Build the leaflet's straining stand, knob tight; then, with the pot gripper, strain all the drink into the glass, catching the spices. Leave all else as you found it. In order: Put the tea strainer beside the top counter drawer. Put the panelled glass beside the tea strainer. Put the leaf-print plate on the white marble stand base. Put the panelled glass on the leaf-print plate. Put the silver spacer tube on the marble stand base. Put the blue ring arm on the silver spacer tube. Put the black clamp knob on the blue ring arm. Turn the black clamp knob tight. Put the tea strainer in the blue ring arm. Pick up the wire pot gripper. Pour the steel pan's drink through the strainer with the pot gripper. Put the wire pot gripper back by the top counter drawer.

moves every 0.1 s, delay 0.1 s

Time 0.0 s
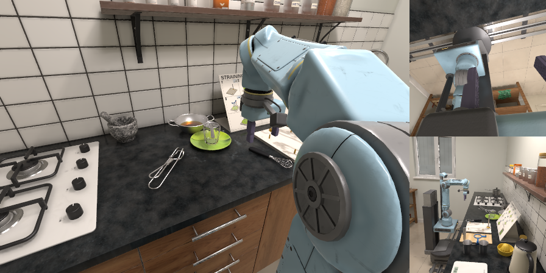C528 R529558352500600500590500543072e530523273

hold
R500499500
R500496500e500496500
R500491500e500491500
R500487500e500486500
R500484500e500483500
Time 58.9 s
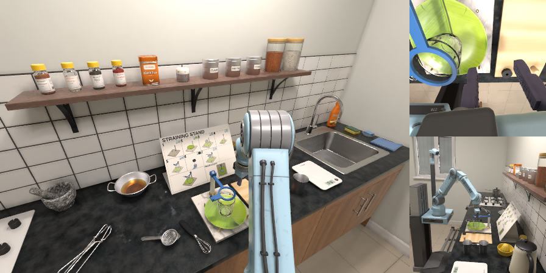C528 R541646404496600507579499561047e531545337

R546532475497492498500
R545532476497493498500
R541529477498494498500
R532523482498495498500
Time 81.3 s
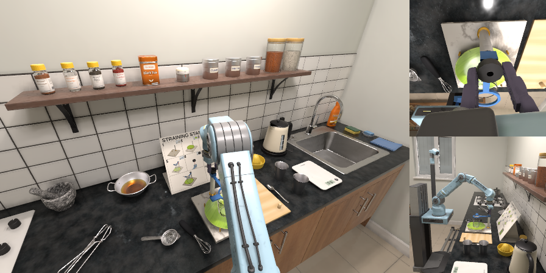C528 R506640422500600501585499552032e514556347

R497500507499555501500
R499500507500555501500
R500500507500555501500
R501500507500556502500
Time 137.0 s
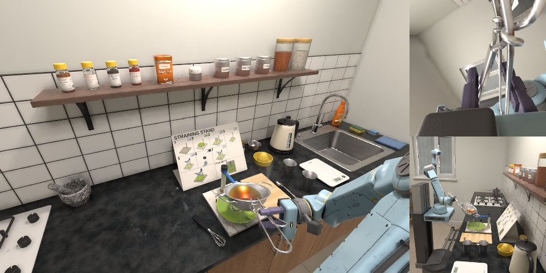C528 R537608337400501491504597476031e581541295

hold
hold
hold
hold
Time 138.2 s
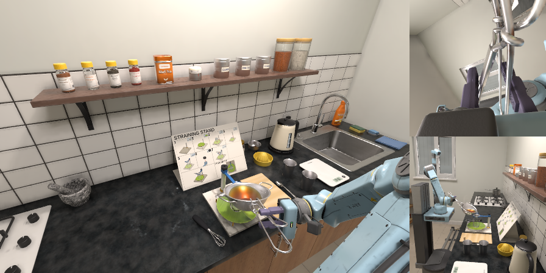C528 R537608337400501491504597476031e581541295

hold
hold
hold
hold
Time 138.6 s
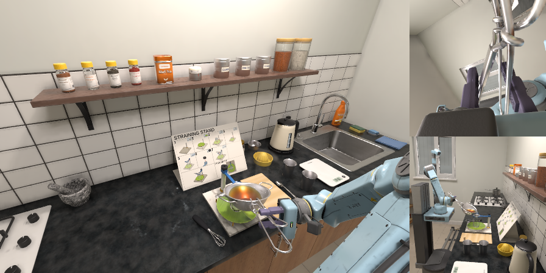C528 R537608337400501491504597476031e581541295

hold
hold
hold
R500498501502500500500
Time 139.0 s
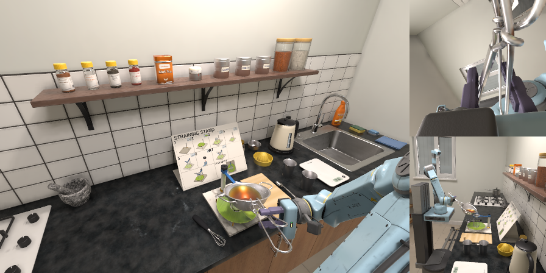C528 R537608337400501491504597476031e581541295

R499497501501500500500
R499496501501500500500
R499496501501500500500
R500497502
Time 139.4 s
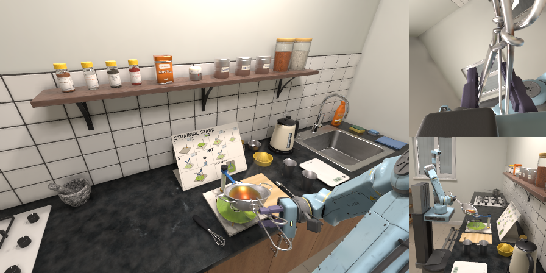C528 R537607337400502491504596473031e580540295

R500496502502500500500
R500496502501500500500
R499496502501500500500
R500496503501500501500
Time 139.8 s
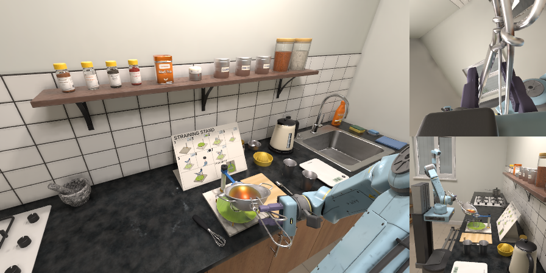C528 R537606338400502491505595471031e579540295

R500495503501500500500
R500495502501500500500
R499495502501500500500
R500496502501500500500
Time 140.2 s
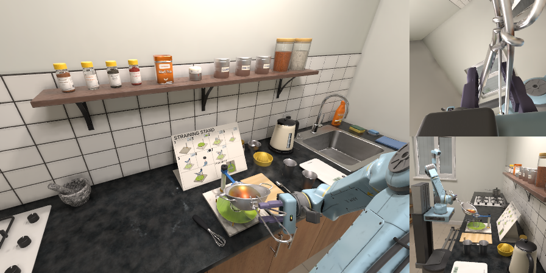C528 R537605339400502491505595468031e578539295

R500496503501500500500
R500495502501500500500
R500496502501500501500
R500496502501500501500
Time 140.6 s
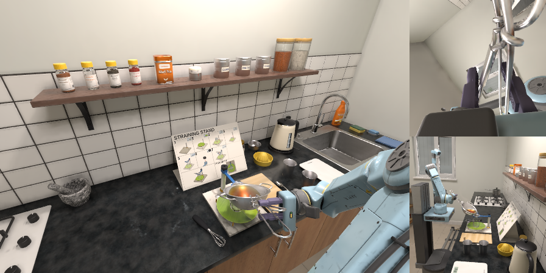C528 R537603340400502491505594465031e577538295

R500496503501500500500
R499496502501500500500
R499497501501500500500
R500497501500500500500
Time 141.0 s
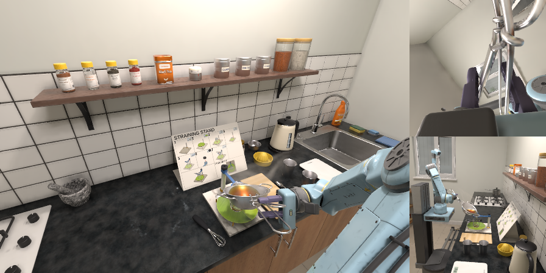C528 R537602341400501491505592462031e576538296

R500496501
R500496501501500500500
R500497501501500500500
R500497501500500500500
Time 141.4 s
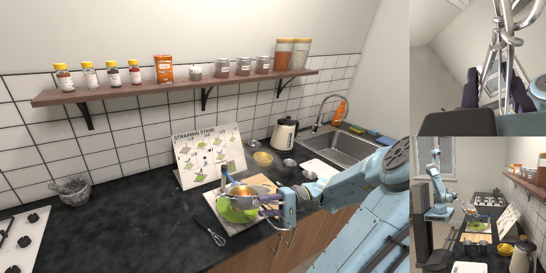C528 R537601342400502491505591459031e575538296

R500497501
R500497502501500500500
R500497502500500500500
R499496502500500500500
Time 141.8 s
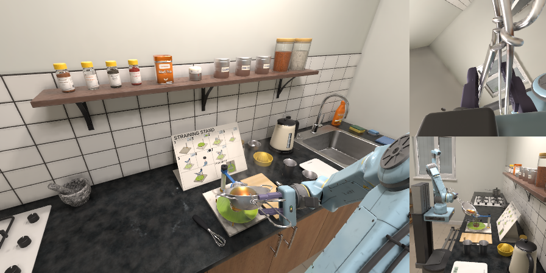C528 R537600343400502491506590457031e574537296

R499496502500500500500
R500496502500500500500
R500496502500500500500
R500496502500500500500
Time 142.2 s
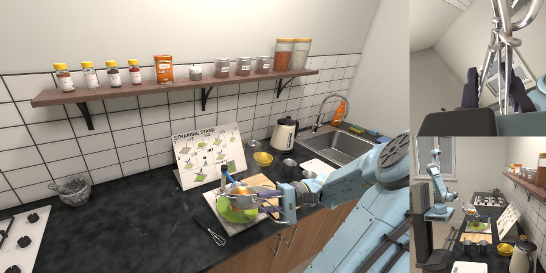C528 R536598343400502491506588453030e573537296

R500496503500500500500
R500496503500500500500
R500496502500500500500
R499497502500500500500
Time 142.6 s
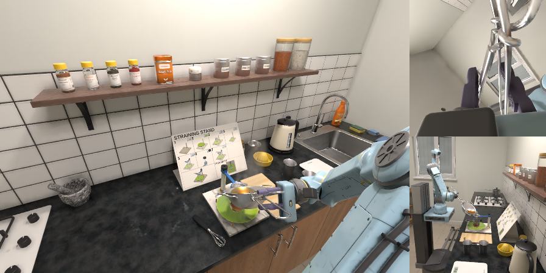C528 R536597345400502490506587450030e572536296

R500497503500500500500
R500496504499500500500
R500495504499500500500
R499495504500500500500
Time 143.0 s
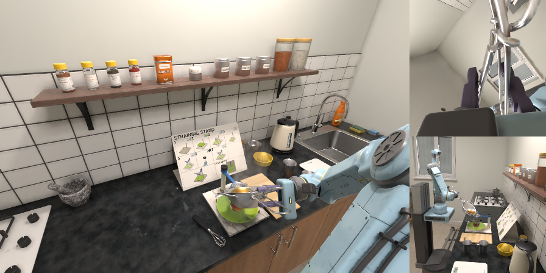C528 R536596346400502490507584447030e572536297

R499496503500500500500
R500496503499500500500
R500496504499500500500
R499495505499500500500
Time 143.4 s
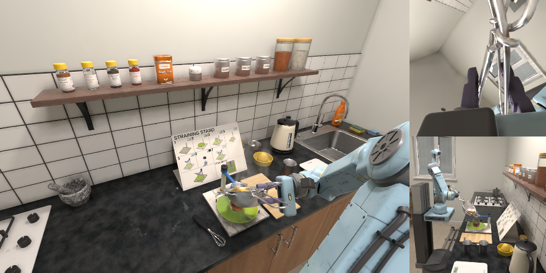C528 R536594348401502490507582444030e571536297

R499495504499500500500
R500495504499500500500
R500496504499500500500
R499496505499500500500
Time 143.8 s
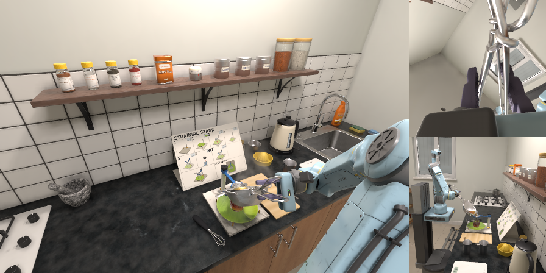C528 R536593350401502490507580441030e570536298

R499496505499500500500
R500496505498500500500
R500496505498501500500
R500495504499501500500
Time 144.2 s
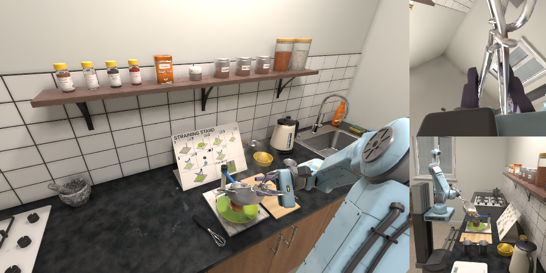C528 R536591352401502490508577437029e569536299

R499495504499500500500
R499497504
R500498503500500500500
hold
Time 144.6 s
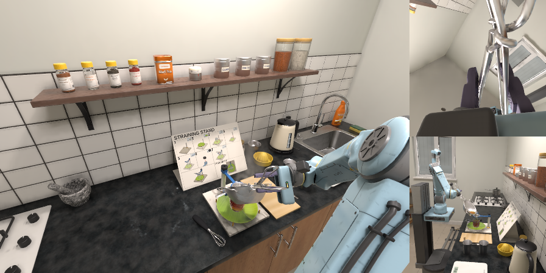C528 R536590354400502490508575435029e569535300

hold
hold
hold
hold
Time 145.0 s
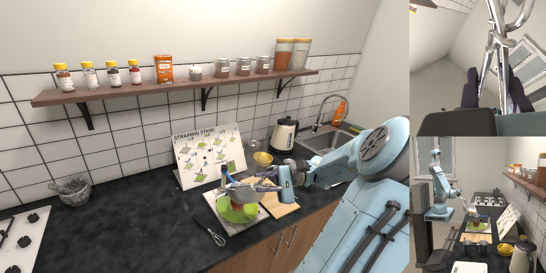C528 R536590354400502490508575434029e569535300

hold
hold
hold
hold
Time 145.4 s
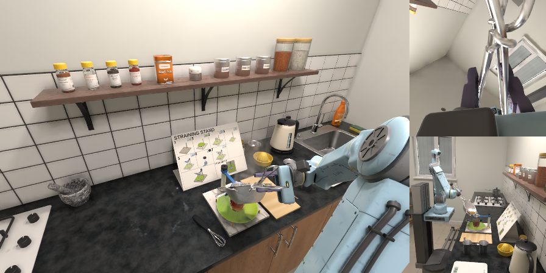C528 R536590354400502490508575434029e569535300

hold
hold
hold
hold
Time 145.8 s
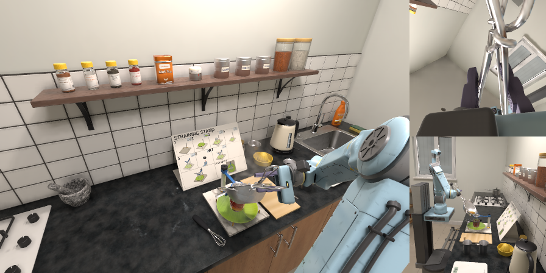C528 R536590354400502490508575434029e569535300

hold
hold
hold
hold
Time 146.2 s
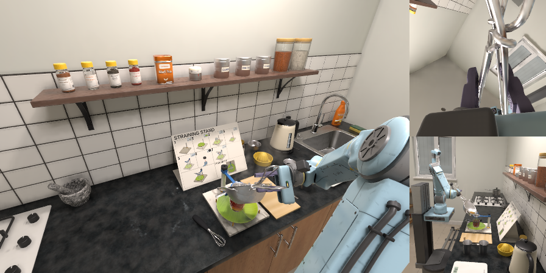C528 R536590354400502490508575434029e569535300

hold
hold
hold
hold
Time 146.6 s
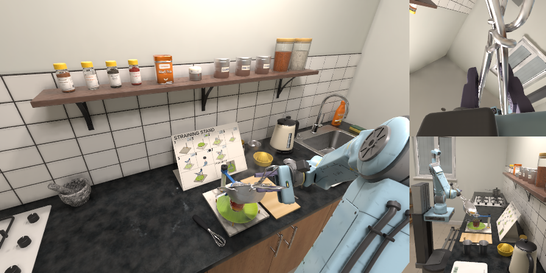C528 R536590354400502490508575434029e569535300

hold
hold
hold
hold
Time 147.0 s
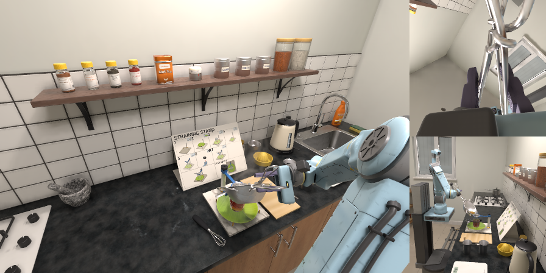C528 R536590354400502490508575434029e569535300

hold
hold
hold
hold
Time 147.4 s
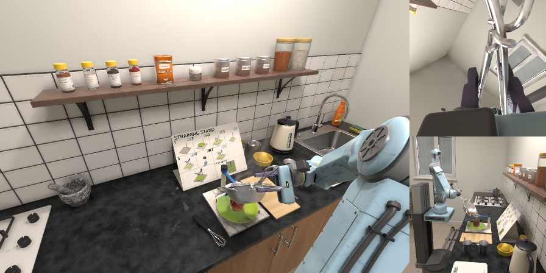C528 R536590354400502490508575434029e569535300

hold
hold
hold
hold
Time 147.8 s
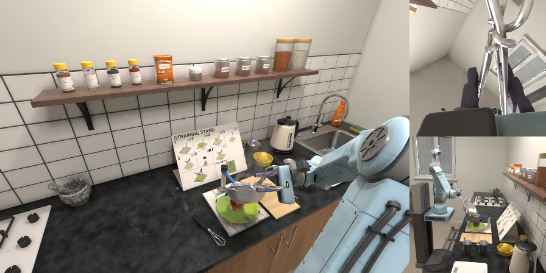C528 R536590354400502490508575434029e569535300

hold
hold
hold
hold
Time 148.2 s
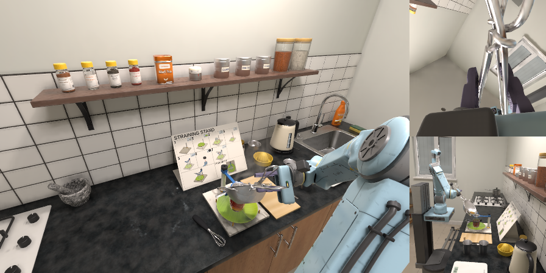C528 R536590354400502490508575434029e569535300

hold
hold
hold
hold
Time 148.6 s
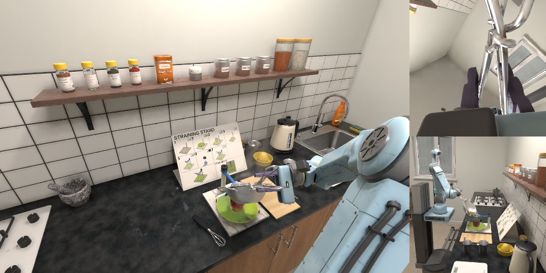C528 R536590354400502490508575434029e569535300

hold
hold
hold
hold
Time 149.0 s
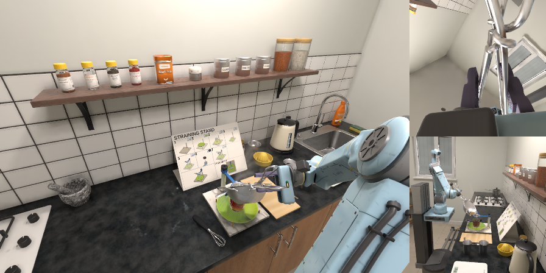C528 R536590354400502490508575434029e569535300

hold
hold
hold
hold
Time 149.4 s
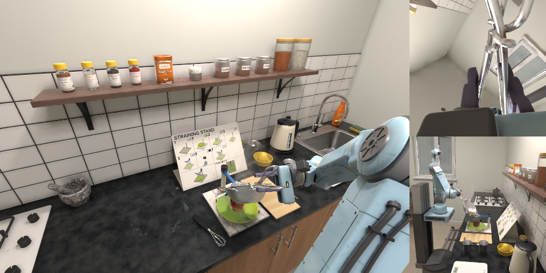C528 R536590354400502490508575434029e569535300

hold
hold
hold
hold
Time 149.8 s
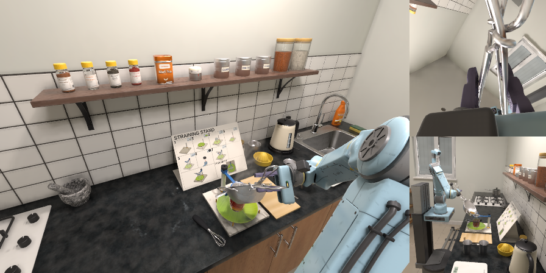C528 R536590354400502490508575434029e569535300

hold
hold
hold
hold
